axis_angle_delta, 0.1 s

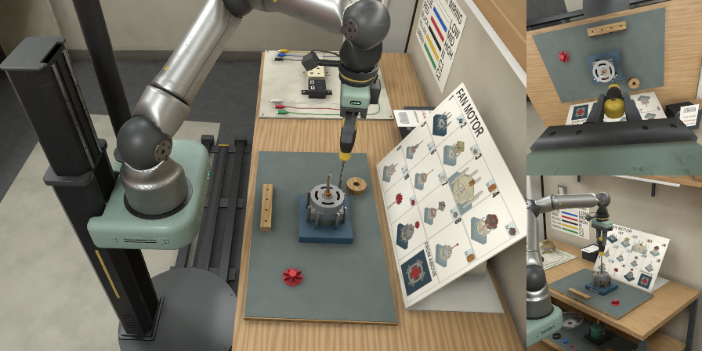R 468 -21 259, -2 2 -100, 9 100 1, 31. Base. Camera 342 -717 802, -5 72 -69, 100 5 -2

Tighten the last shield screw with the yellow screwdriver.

position: 0.1 0.1 -0.2; rotation: -0.01 0.02 -1.00 25.6; gripper: 2.2
base: 0.0 0.0 0.0
